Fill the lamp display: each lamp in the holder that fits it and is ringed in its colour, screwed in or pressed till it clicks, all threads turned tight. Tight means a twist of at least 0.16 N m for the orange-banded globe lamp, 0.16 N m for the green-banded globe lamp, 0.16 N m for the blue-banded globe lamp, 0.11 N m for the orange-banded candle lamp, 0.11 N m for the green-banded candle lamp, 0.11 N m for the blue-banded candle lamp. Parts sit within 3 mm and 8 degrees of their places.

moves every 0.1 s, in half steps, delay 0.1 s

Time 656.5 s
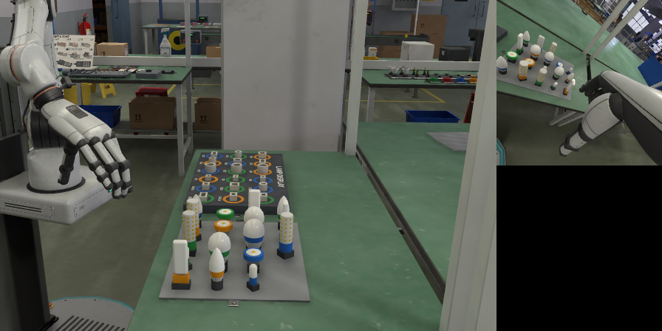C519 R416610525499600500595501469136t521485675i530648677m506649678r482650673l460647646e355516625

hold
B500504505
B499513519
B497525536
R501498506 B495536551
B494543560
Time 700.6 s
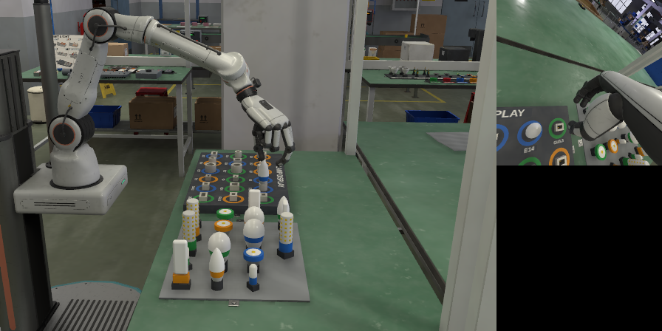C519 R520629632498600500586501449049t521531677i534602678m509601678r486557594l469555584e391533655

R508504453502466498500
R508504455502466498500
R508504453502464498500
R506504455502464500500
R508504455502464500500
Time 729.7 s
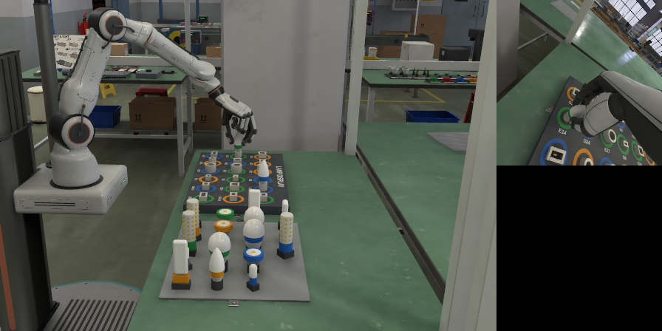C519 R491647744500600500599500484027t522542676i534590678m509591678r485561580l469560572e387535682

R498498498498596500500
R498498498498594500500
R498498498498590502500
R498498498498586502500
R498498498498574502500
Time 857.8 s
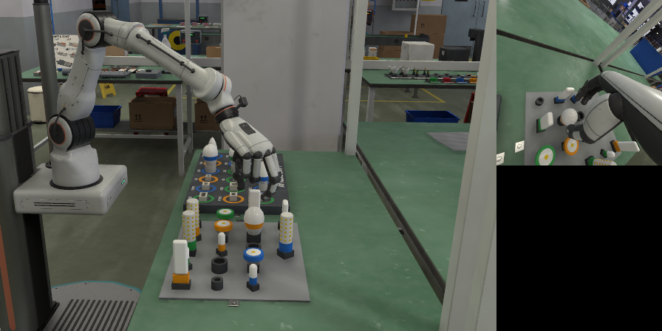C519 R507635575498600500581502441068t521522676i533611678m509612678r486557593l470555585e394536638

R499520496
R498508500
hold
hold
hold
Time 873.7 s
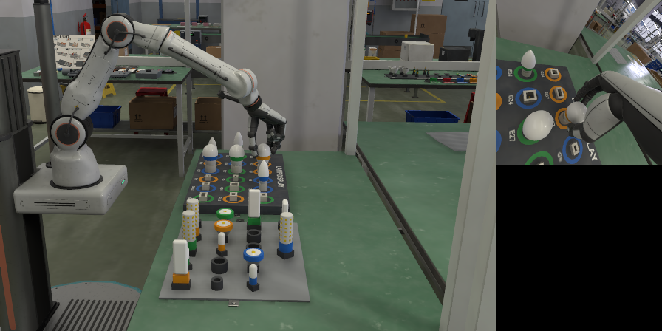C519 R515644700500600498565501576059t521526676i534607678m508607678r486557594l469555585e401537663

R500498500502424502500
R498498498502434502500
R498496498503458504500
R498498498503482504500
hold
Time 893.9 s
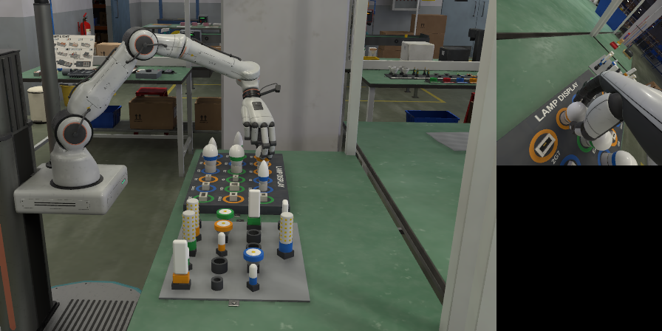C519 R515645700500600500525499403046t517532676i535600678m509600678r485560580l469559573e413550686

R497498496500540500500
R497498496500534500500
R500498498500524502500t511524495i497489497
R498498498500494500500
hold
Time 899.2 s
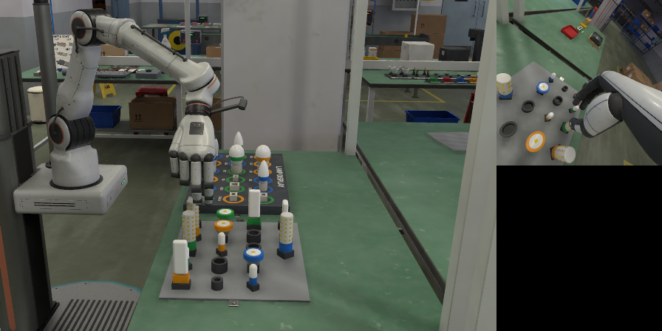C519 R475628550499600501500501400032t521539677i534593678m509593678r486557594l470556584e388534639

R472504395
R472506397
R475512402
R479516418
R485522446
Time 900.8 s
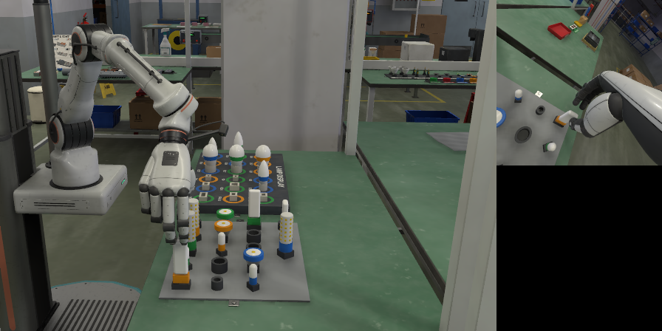C519 R466634514499600500499500400033t521539677i534593678m509593678r486557594l470556584e393543621

hold
R498516500t500507500i500494500m500496500
R498536500
R498542502t500506500i500494500m500495501
R498532502498498500500t500505500i500494500m500496501
R498518502t500505500i500494500m500495500
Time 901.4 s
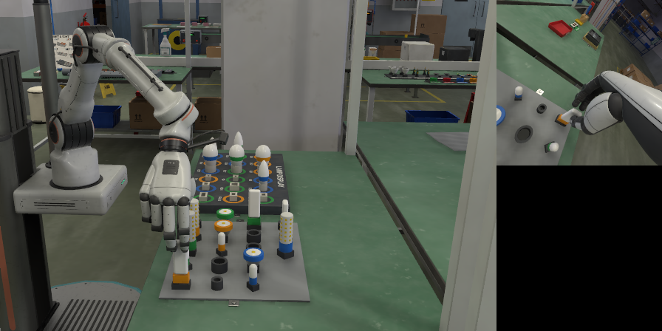C519 R466641514499600500499500400021t521546677i534587678m509589678r486557594l470556584e394544620

R498506502t500505500i500493500m500494500
Rt500501499i500498499m500494499
Rt500500499m500498499
Rt501508498i499496499m500498499r500500499
Rt501514497i499493499m500497499r500500496l500500496
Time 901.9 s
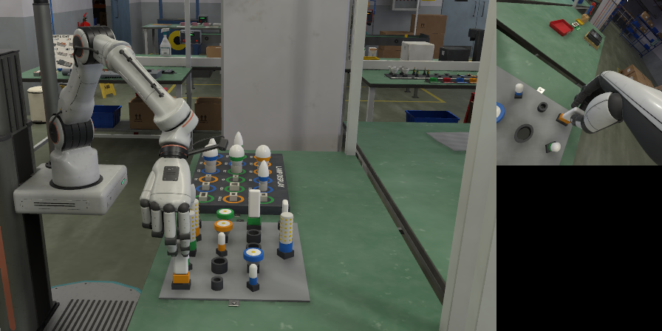C519 R466643514499600500500500400013t521548677i534582678m509582678r486557594l470556584e395544619

Rt502517496i498491498m500494498l501500496
Ri498491497m500493497r500500496l501501496
R498496502t502517494i498490496m499492496r500500496l501501496
R498482502t503522492i498488495m499490495r500500496
R498460502t503523492i497487495r500501496l500501497
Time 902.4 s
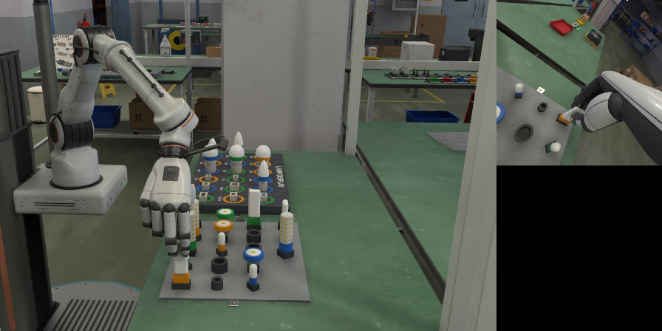C519 R466643514499600500500500400010t521551677i534581679m509583678r486557588l470557579e395544619

R498432502r500501496l500501497
R501410506r500501496l500501497
R503396520500498500500r500501496l500501497
R507400537500492500500
R512416559500486500500r499502498l500501498
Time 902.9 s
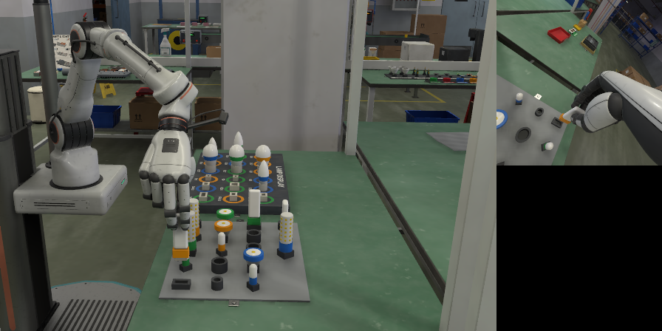C519 R466625516499600499501499400009t521551677i534581678m509583678r486558582l469558574e391540624

R519434580500482502500
R521460596502480502500
R524476606502478500500r500502499
R522490608502478500500
R524496608502476500500
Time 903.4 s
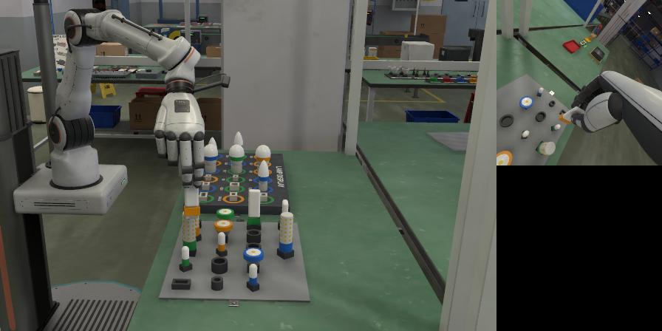C519 R471610537499600499517499401009t521551677i534581678m509583678r486560580l469559572e383533637

R525498610502476500500
R525498610502476500500
R524498608502478500500
R524498606502478500500
R524498608504476499500
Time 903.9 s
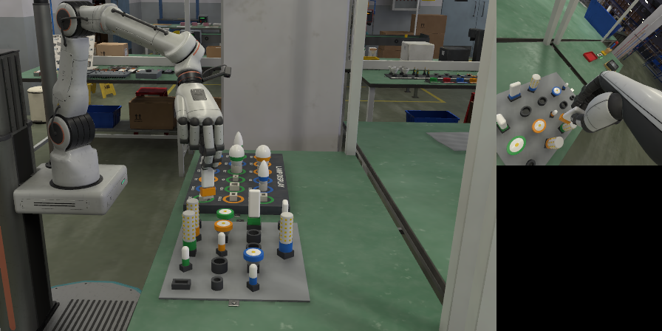C519 R478609566499600498538498407009t521551677i534581678m509583678r486561579l469559572e374528649

R524498608504476501500
R524498608502476502500
R524498608502476500500
R524498608504476499500
R526498605504476499500
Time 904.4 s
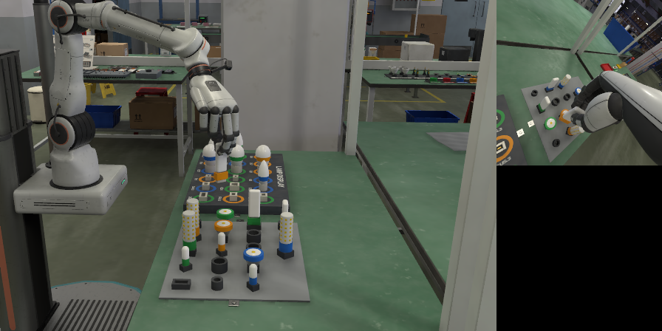C519 R485608595499600498557499418009t521551677i534581678m509583678r486561579l469559572e366527656

R526498607502476500500
R524498608502476500500
R524498608504476499500
R526498607504476499500
R526498607504476499500
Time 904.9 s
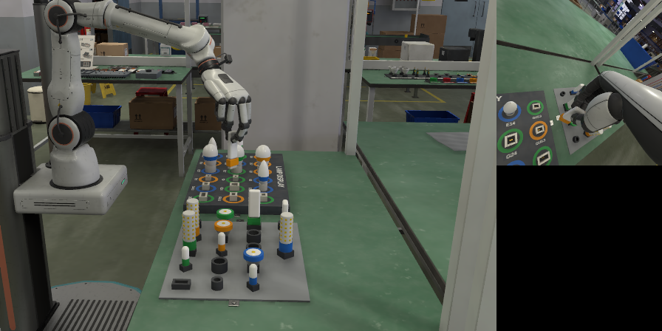C519 R492608624499600498574499432009t521551677i534581678m509583678r486561579l469559572e363527658

R527498609502476500500
R524498608502478500500
R524498608504478499500
R526498607504476499500
R526498604504476499500
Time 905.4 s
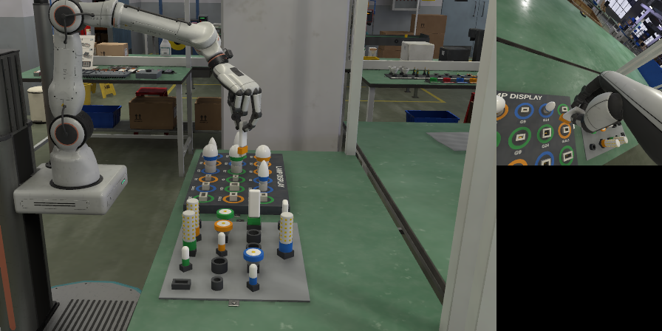C519 R499607653499600498587500450009t521551677i534581678m509583678r486561579l469559572e366527659

R526498607504476499500
R524498606502476500500
R524496606502476498500
R526496607504476497500
R526498605504478499500
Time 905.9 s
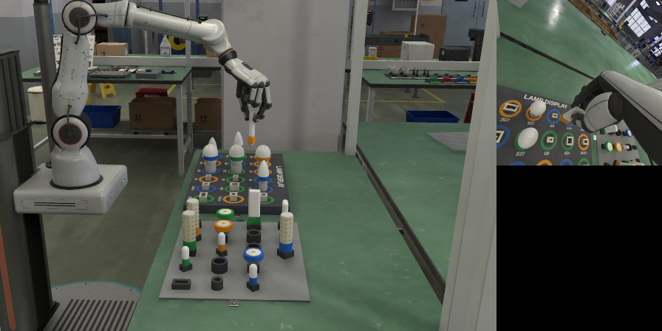C519 R506607682499600497596500470009t521551677i534581678m509583678r486561579l469559572e373528662

R526502604502478500500
R524512602502478500500
R524526602504478499500
R522550588504480497500
R517568570504484497500
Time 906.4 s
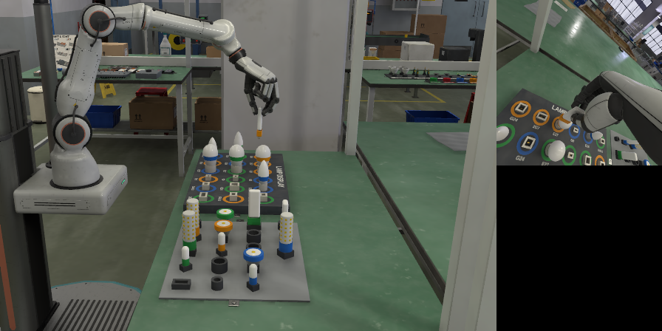C519 R512610711499600498600501491009t521551677i534581678m509583678r486561579l469559572e385531670

R510582545504490499500
R505582522
R503566506502498498500
R500546500
R498522498
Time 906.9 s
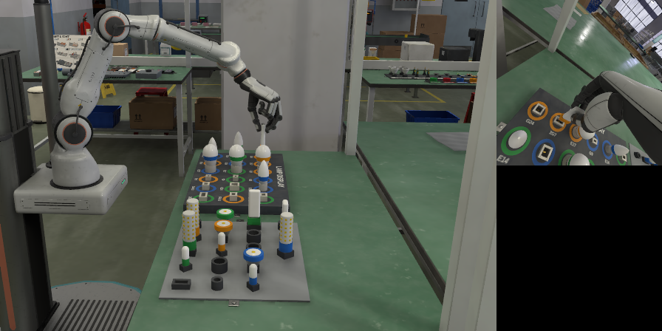C519 R515629722499600498600501500009t521551677i534581678m509583678r486561579l469559572e393535675

hold
hold
R499498496
hold
hold
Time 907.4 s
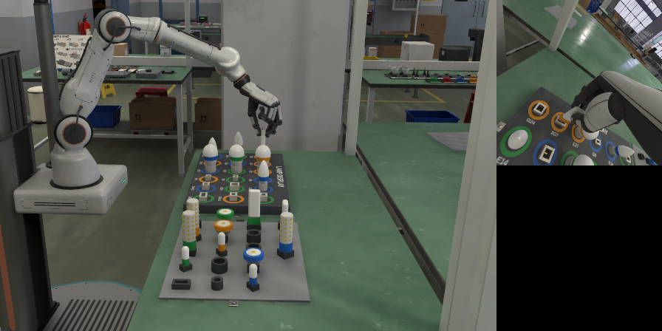C519 R515632722500600499600500500009t521551677i534581678m509583678r486561579l469559572e393535675

R497498496
R497498494i498488496m499490495
hold
hold
hold
R498498498502502500500
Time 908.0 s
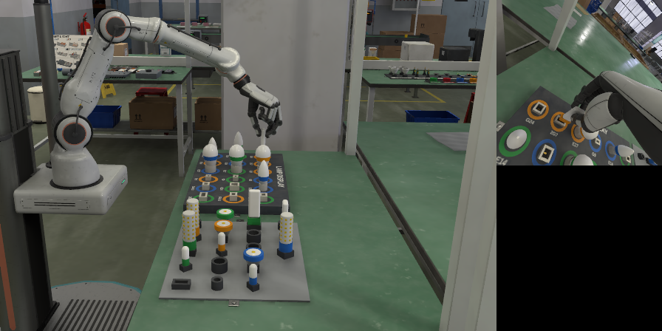C519 R515633722500600499600500500009t521551677i534581679m508583678r486561579l469559572e393535675

R497502496502508500500
R497506496502510498500
R498510498502506498500
R498510498
R498510498
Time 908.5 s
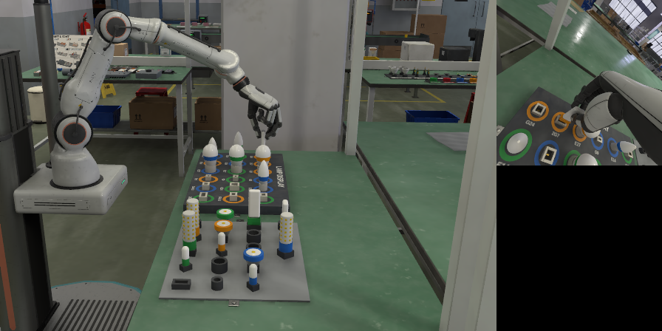C519 R515635722501600500600499494009t521551677i534581679m508583678r486561579l469559572e393535675

R498508498
R496508499
R498508498
hold
hold
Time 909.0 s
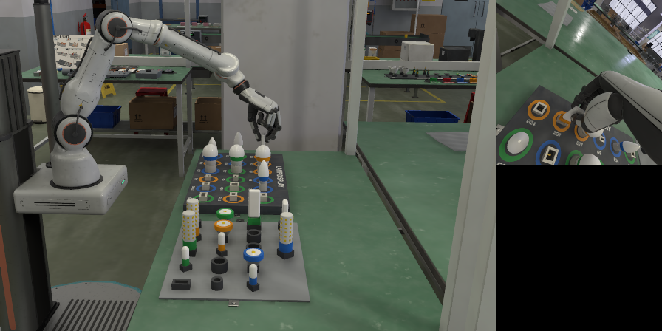C519 R515637722501600500600499494009t521551677i534581679m508583678r486561579l469559572e394536676

R497508496
R497518496t504531488i497483494m500486494
R497526496t504533486i496482493m500485493
R497534496t504534486m499485493
R496534497
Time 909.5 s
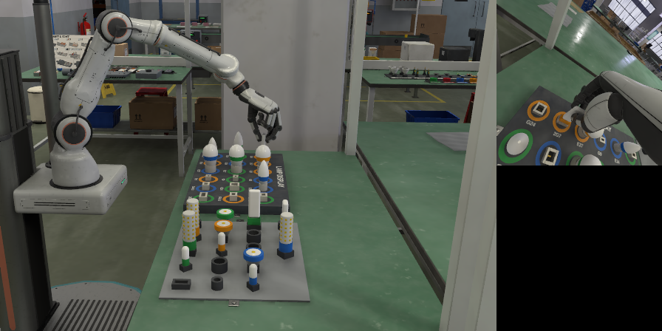C519 R516638722502600501600498495008t521552676i534581678m509582677r486561579l469559572e394536676

hold
hold
R497512494
R497496494
R497494496
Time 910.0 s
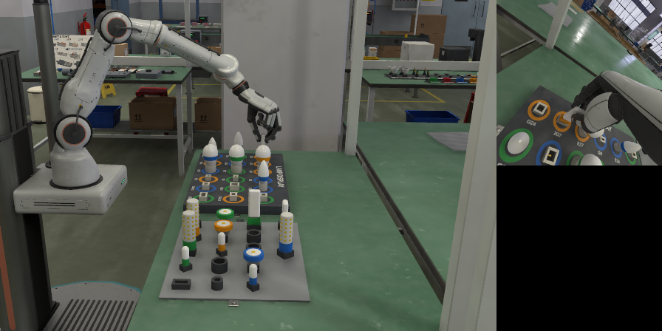C519 R515638722501600501600499495009t520551676i533580678m508582677r486561579l469559572e394536676

R497494496
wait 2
R497496496t502518495i498491497m500492497
R499498496t500499500i500499500m500499500
Ri500501500m500501500
R497500496t500499500i500502500m500502500
Rt500499499m500502499
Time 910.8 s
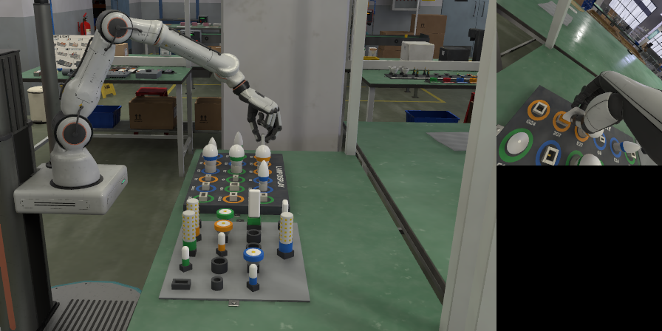C519 R515637722501600500600499495013t521548677i534582679m508583678r486561579l469559572e394536676

Rt500498500i500502500m500503500
Rt500494500i500507500m500506500r500498505l501498505
R498494498t500498500i500504499m500503500r500498506l500498505
R497476492498502502500t501494500i500508499m500507500r500499504l501496505
R497456480498506502500t501495500i500506500r500496505l501498506
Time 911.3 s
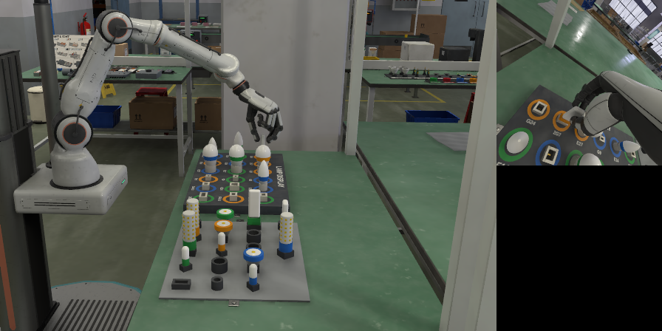C519 R515637722501600500600499494023t520544677i533588678m509589677r486559585l469557576e394536676

R495452450498516500500m500504500r500497505l501499506
R493464416500528500500r500498505
R493478398500534500500r500500503l500500503
R493488390498536500500r500500503
R491496388498538500500r500501502
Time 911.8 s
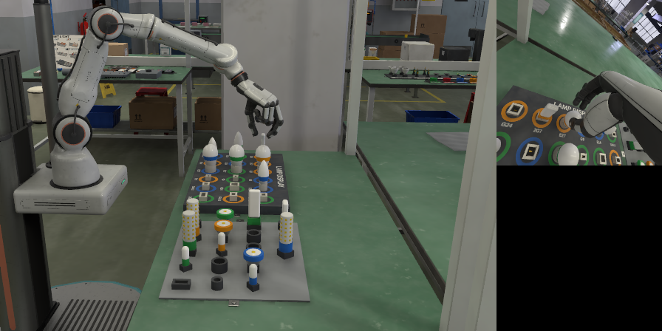C519 R514628703500600500596500473033t521539677i533593678m509594678r486556591l469555584e389533671

R491500388498538500500r500501502
R492500390498536502500
R494500390498536502500
R492500392498536500500
R492500390496538501500
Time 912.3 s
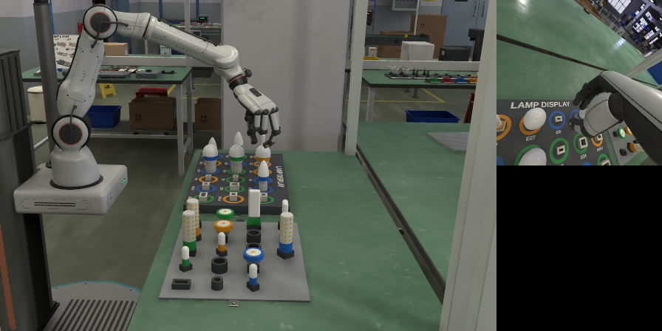C519 R512628674500600500581500442033t521539677i533593678m509594678r486557594l469555584e386531666

R492500390498538500500
R492502390498536500500
R491502388496538501500
R493500390496538501500
R494500392498536500500
